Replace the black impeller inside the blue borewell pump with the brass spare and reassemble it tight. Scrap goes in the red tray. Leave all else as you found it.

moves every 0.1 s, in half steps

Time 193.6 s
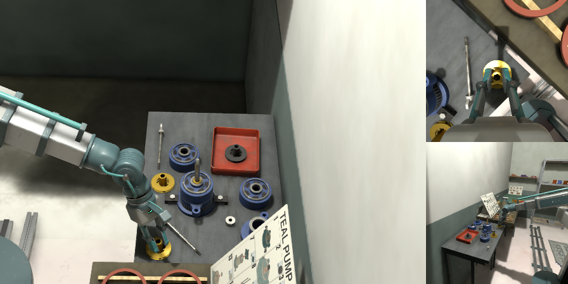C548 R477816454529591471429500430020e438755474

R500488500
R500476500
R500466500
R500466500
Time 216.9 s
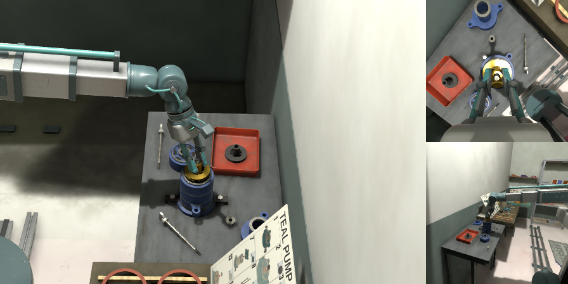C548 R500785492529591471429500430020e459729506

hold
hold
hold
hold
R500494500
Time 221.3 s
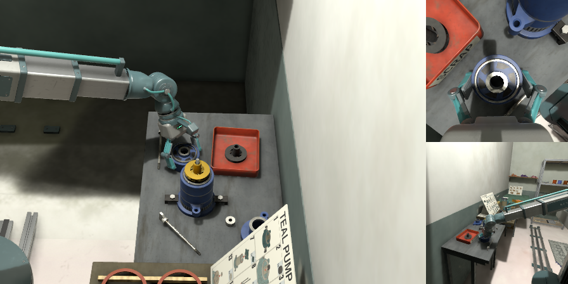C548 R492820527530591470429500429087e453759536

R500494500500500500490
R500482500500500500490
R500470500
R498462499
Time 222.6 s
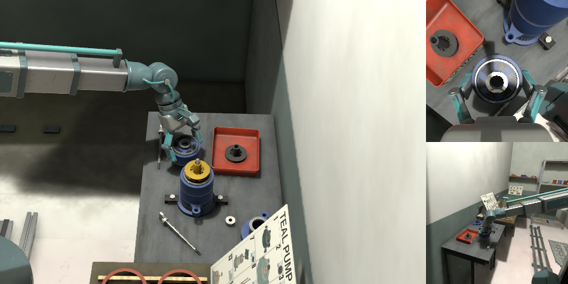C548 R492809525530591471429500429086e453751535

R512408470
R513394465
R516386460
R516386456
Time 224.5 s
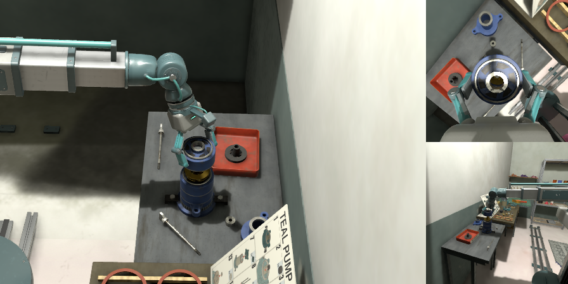C548 R501775492530591470429500429086e459721506

R500524500
R500546500
R500562500
R499558502
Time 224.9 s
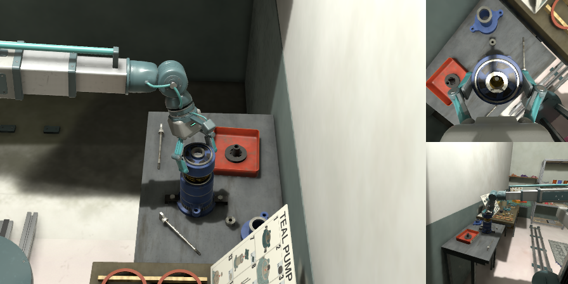C548 R501782492530591470429500429086e459727506

R499548502
R499534502
R497526501
R498514499
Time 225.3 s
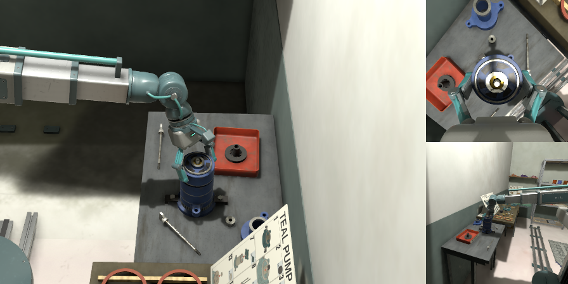C548 R501790492530591470429500429086e460734506

R500504500
hold
hold
R500502500500500500510
hold
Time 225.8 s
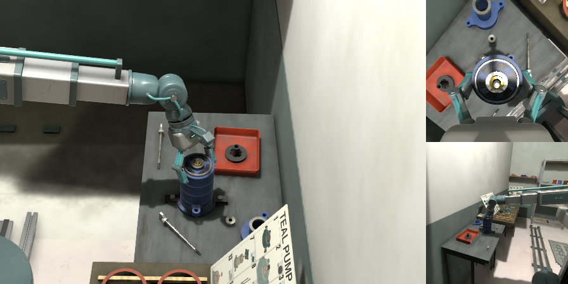C548 R501791492530591470429500429086e460735506

hold
hold
hold
hold
R500494500
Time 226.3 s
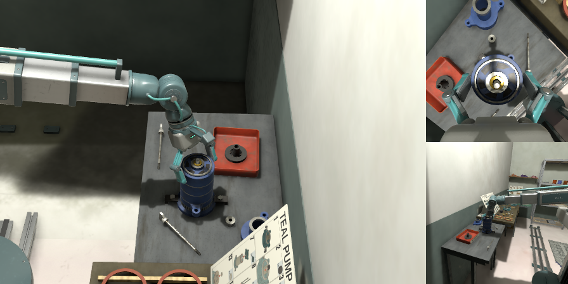C548 R501791492530591470429500429096e460735506

R500484500
R500468500
R500450500
R507436493501498503500
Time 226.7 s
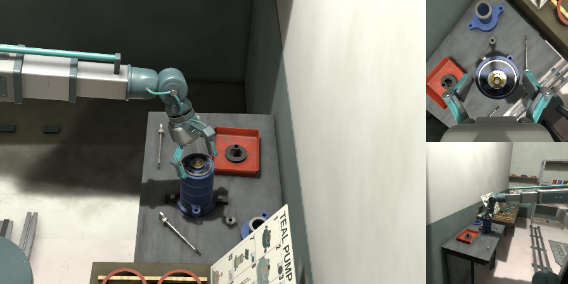C548 R501786492530591470430500429096e460731506

R515432481503494507500
R528438468507490512460
R536454462509490515460
R544480457514494519460
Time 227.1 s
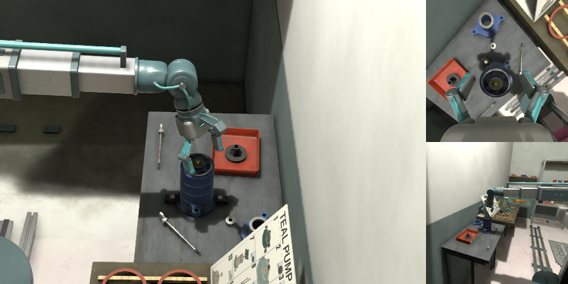C548 R506775486525594476433498425086e465720500

R551508457518498521460
R552538460521498523460
R551562464521492523500
R544584471518482521500
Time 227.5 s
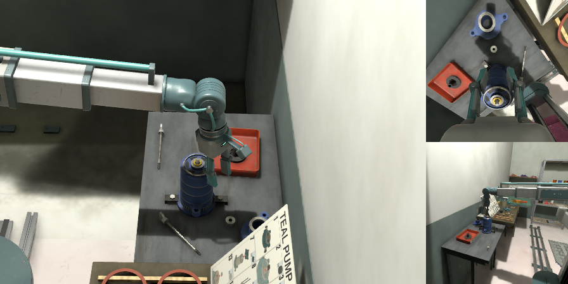C548 R515782479512599488436499423040e481722488

R540600478513470520500
R534610484511462516500
R530610486509460515500
R525600490510462511500
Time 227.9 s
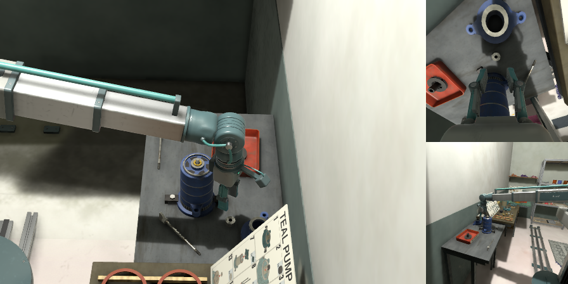C548 R521801476503600497455498411040e493738480

R520586491506468509500
R515564495506476506500
R508546495
R504526498502494501500
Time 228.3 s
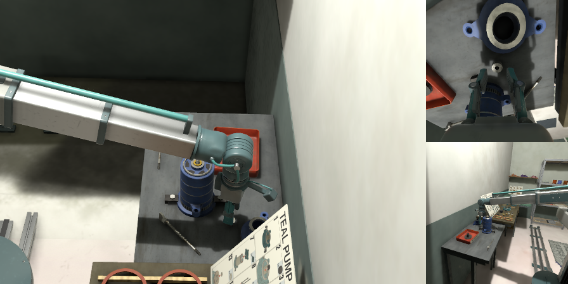C548 R523811475500600500467500406040e499749477

R500514500
R502506501
hold
hold
hold
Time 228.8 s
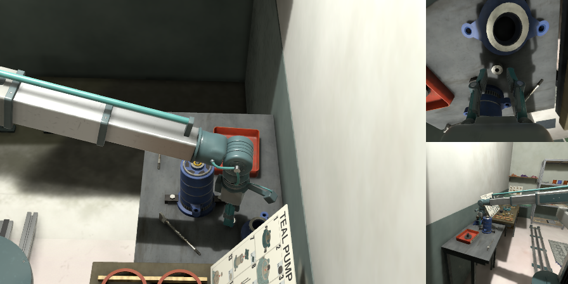C548 R524813475500600500468500405040e500751477

R498506499
R498512499
R500524500
R500532500
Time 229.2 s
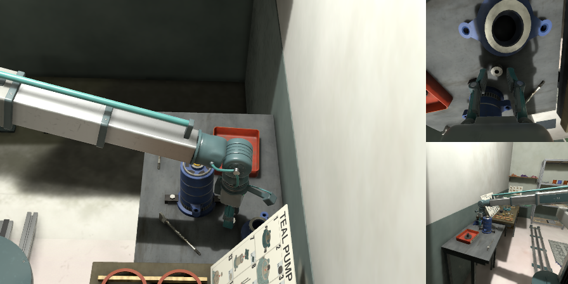C548 R524815475500600500468500405040e499752477

R499530502
R500524500
hold
R500506500
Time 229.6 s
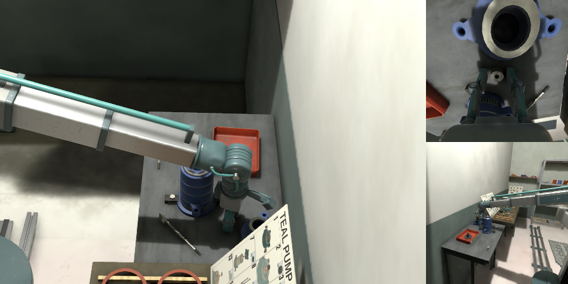C548 R524820475500600500468500405040e500756477

hold
R500500500500500500460
R500500500
hold
hold
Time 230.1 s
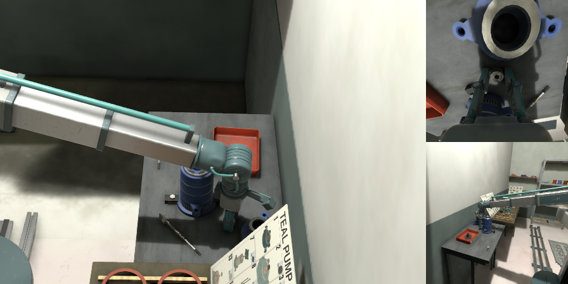C548 R524820475500600500468500405026e500757477

hold
hold
hold
hold
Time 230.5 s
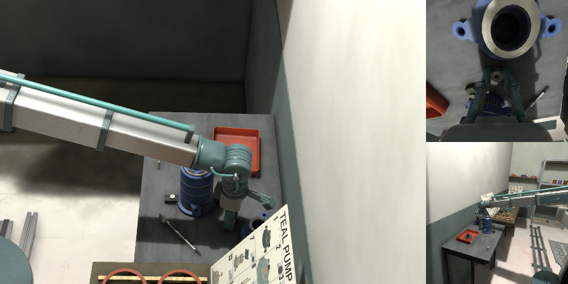C548 R524820475500600500468500405024e500757477

R500494500
R500482500
R500470500
R500466500
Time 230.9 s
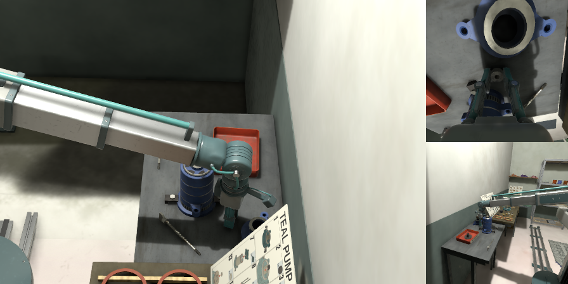C548 R524817475500600500468500405024e499754477

R500472500
R500482500
hold
hold
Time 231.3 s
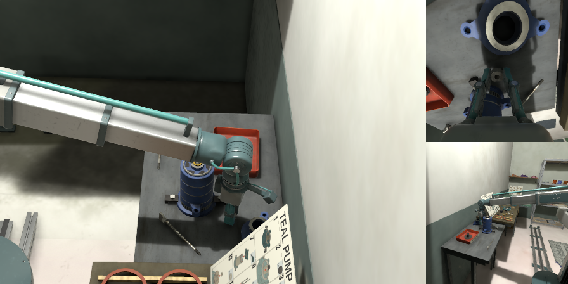C548 R523814475500600500468500405024e499751477

hold
R498488503
R497474508500498500500
R494446513500496500500
R491422518500494500500
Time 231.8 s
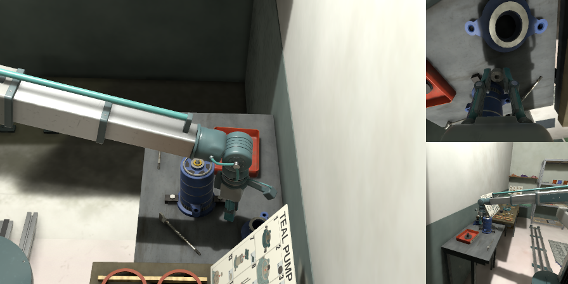C548 R523810476500600500469500405024e499747478

R487396525500492500500
R483380527500490500500
R478376531500488500500
R471384531500486500500
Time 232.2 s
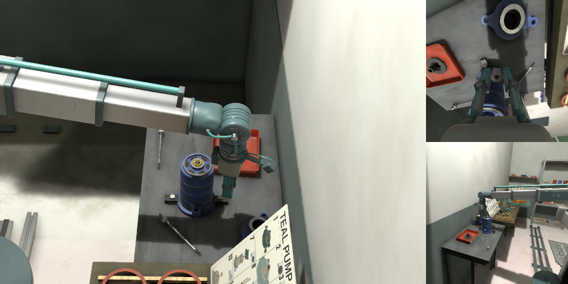C548 R520790481500600500474500403024e495730482

R454404535500486500500
R439426537500488500500
R424454542500492500500
R419476541502494501500
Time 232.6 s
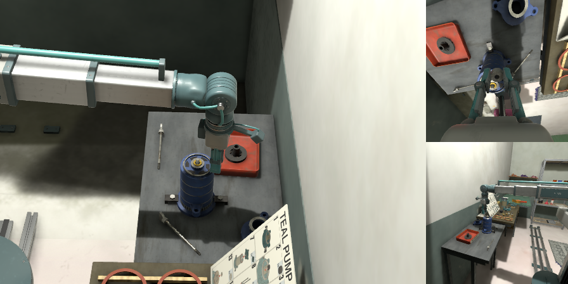C548 R511775487500600500481500402024e485717488

R434496534
R455506521
R479508510
R492504505
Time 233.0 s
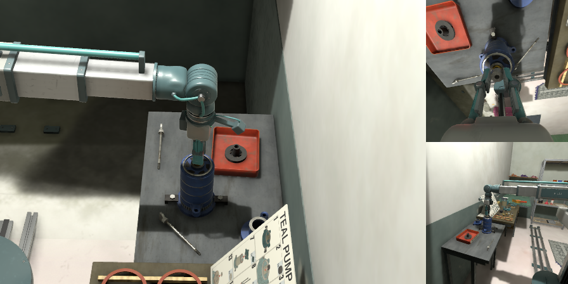C548 R501775492500600501483500401024e476717492

hold
hold
hold
R500508500
R500514500
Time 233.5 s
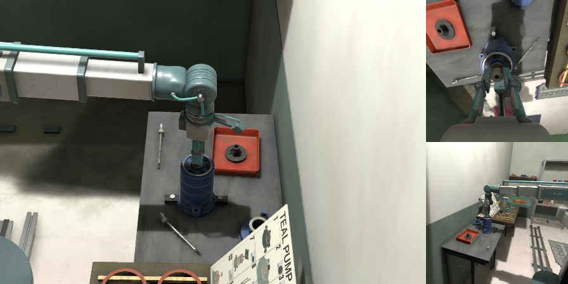C548 R501775492500600501483501401024e476717492

R500520500
R500518500
R500514500
hold
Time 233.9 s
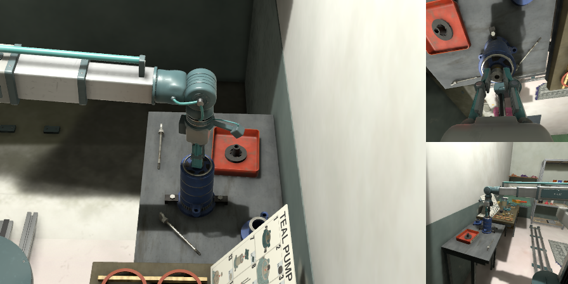C548 R501778492500600500483500402024e476720492

hold
R500504500500530500500
R500504500500562500500
R499504502500598500500
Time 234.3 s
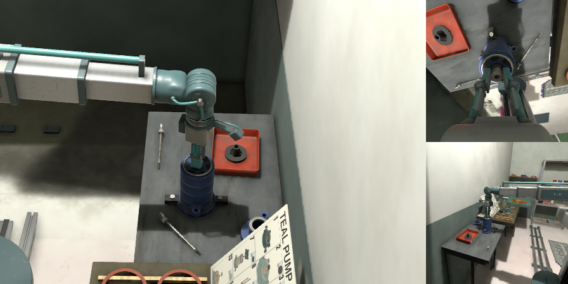C548 R501778492500600500468500405024e476720492

R499504502500620500500
R501504503500632500500
R501504503500636500500
R501504503500636500500
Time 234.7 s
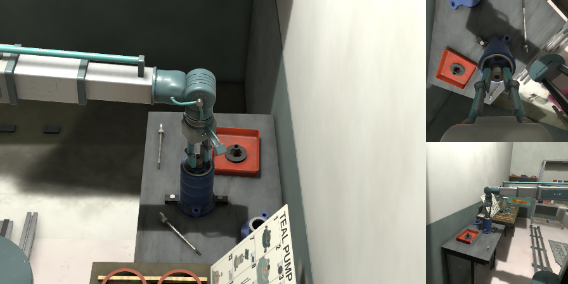C548 R501778492500600500412500453024e476720492

R501504503500636500500
R502504504500638500500
R502504504500638500500
R503504502500638500500
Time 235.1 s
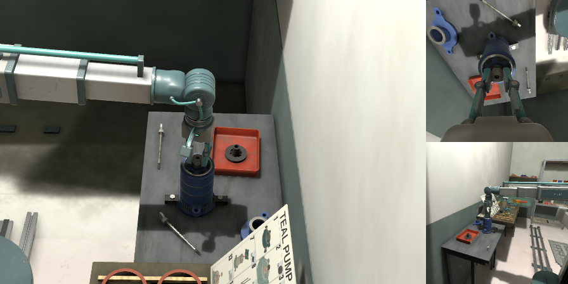C548 R500778492500600500406500533024e476720492

R503504502500636500500
R505504503500638500500
R505504503500638500500
R505504503500638500500
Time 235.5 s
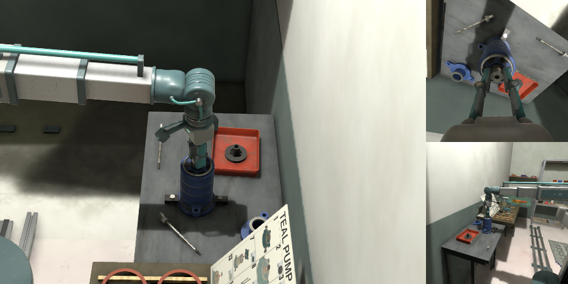C548 R500779492500600500461500592024e476720492

R506504502500636500500
R506504502501636498500
R504504500501638498500
R504504500500638500500
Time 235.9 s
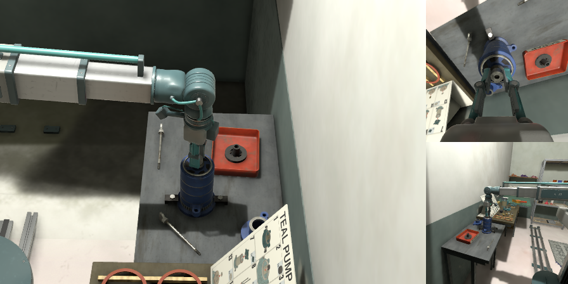C548 R500779492500600500542500591024e476720492

R506504499500638500500
R506504499500638500500
R506504499498638499500
R504504498498638499500
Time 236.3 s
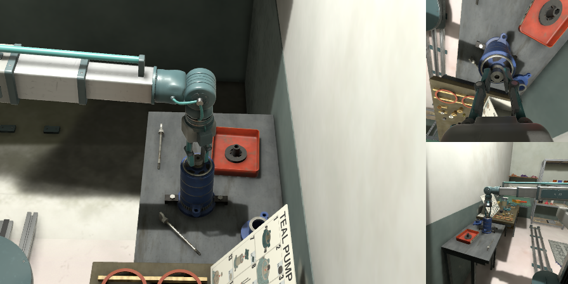C548 R500779493500600500595500530024e476720492

R504504498498636499500
R504504498500636500500
R502504497500638500500
R501504498500638500500
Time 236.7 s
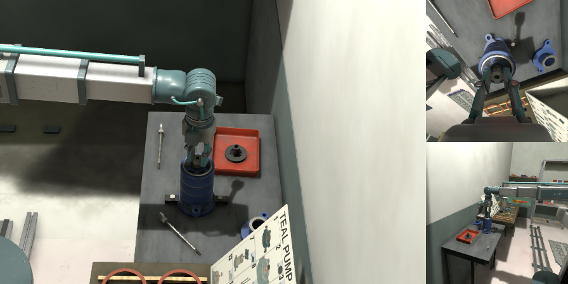C548 R501779493500600500587500450024e476720492

R501504498500636500500
R501504498500622500500
R501504498500600500500
R500504500500564500500
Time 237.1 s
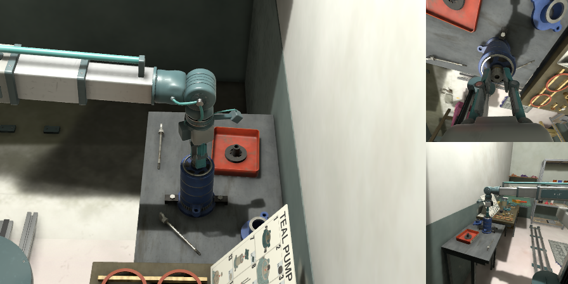C548 R501779492500600500530500404024e476720492

hold
R500504500
hold
R500504500500502500500
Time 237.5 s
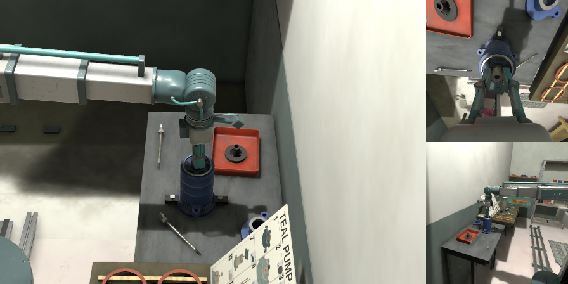C548 R501779492500600500517500401024e476720492

hold
hold
R500504500500500500510
hold
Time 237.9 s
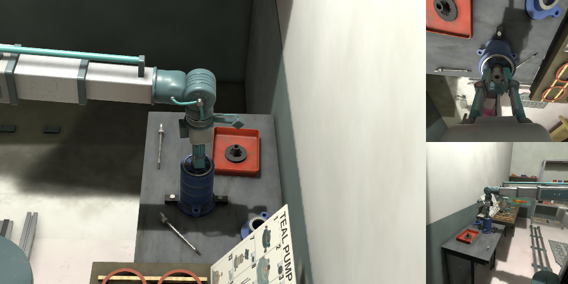C548 R501779492500600500516500401024e476720492

hold
hold
hold
hold
R500500500500496500500
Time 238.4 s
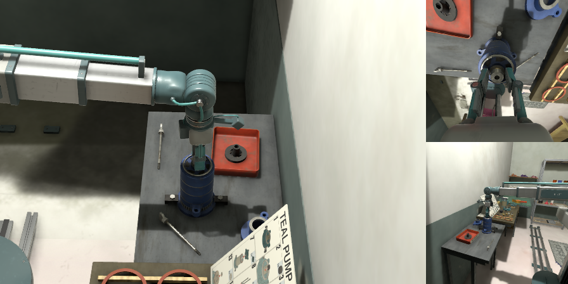C548 R501779492500600500516500401034e476721492

R500500500500472500500
R500500500500442500500
R500500500500410500500
R500500500500390500500
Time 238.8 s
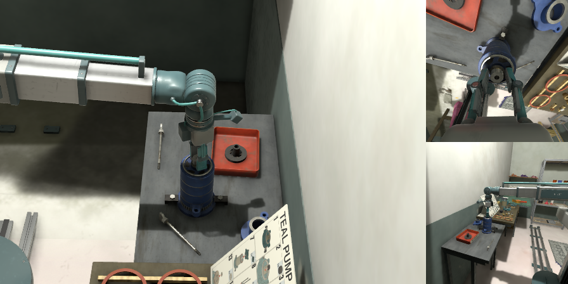C548 R501779492500600500544500410034e476721492

R500500500500378500500
R500500500500374500500
R500500500500374500500
R500500500500372500500
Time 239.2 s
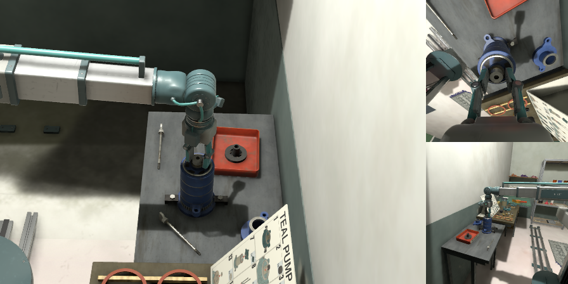C548 R501779492500600500594500465034e476721492

R500500500500372500500
R500500500500372500500
R500500500500374500500
R500500500500374500500
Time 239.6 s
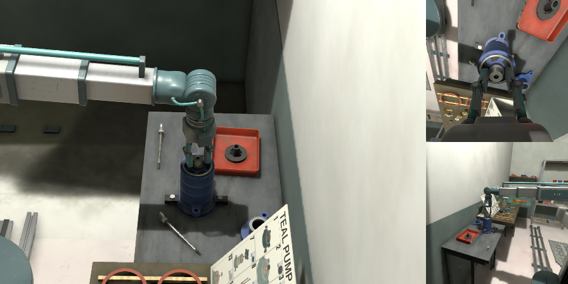C548 R501779492500600500591500541034e476721492

R500500500500372500500
R500500500500372500500
R500500500500372500500
R500500500500372500500
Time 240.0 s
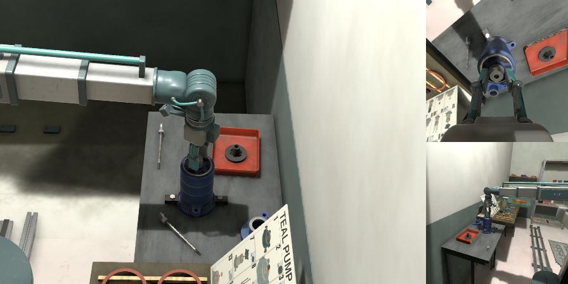C548 R501779492500600500536500593034e476721492

R500500500500372500500
R500500500500374500500
R500500500500374500500
R500500500500372500500
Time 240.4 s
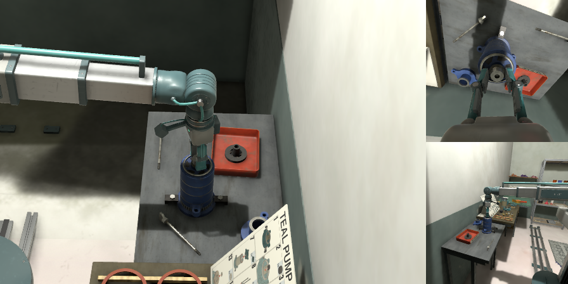C548 R501779492500600500460500592034e476720492

R500500500500372500500
R500500500501372498500
R500500500501374498500
R500500500500374500500
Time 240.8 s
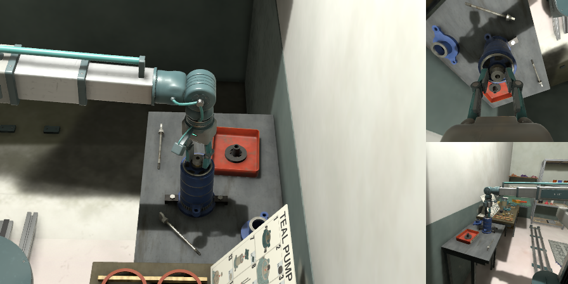C548 R501779492500600500407500537034e476720492

R500500500500372500500
R500500500500372500500
R500500500500372500500
R500500500500372500500
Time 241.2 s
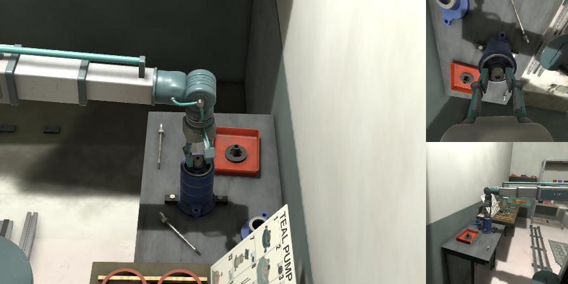C548 R501779492500600500408500461034e476720492

R500500500500372500500
R500500500500376500500
R500500500500388500500
R500500500500408500500
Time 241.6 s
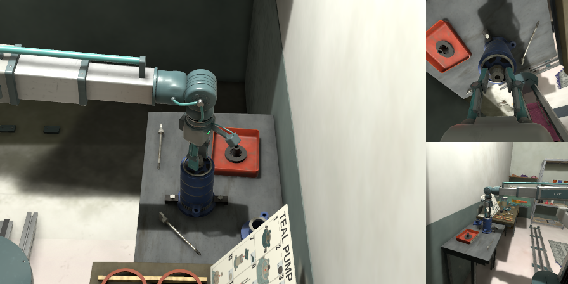C548 R501779492500600500459500409034e476720492

R500500500500440500500
hold
hold
R500500500500500500466
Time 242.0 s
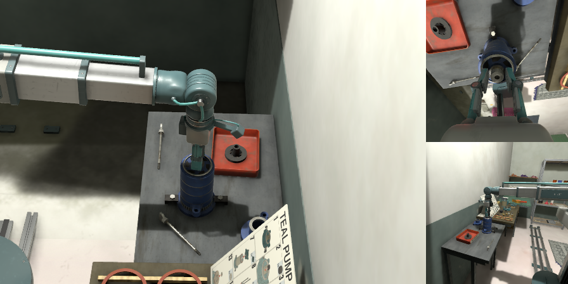C548 R501779492500600500485500401034e476720492

hold
hold
hold
hold
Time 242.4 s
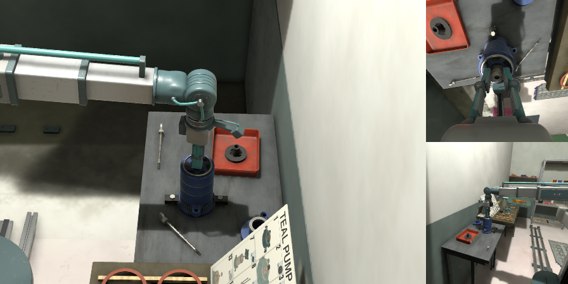C548 R501779492500600500484500401024e476720492

hold
hold
hold
R500502500501504498500
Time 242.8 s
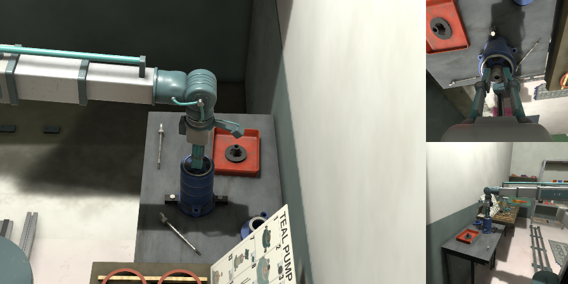C548 R501779492500600500484500401023e476720492

R500502500501528498500
R500502500500556500500
R500502500500588500500
R500502500500610500500
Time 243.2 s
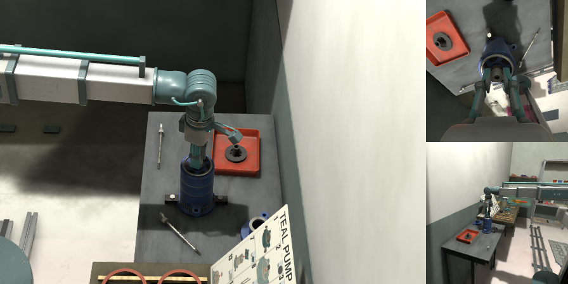C548 R501779492500600500457500410023e476721492

R502502501500622500500
R501502503500626500500
R501502503500628500500
R501502503500628500500
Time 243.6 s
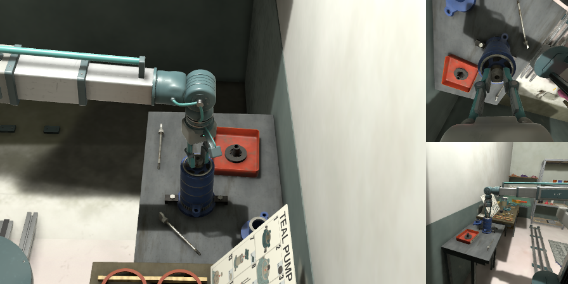C548 R501779492500600500407500464023e476721492

R502502501500628500500
R503502502500628500500
R503502502500628500500
R503502502500628500500
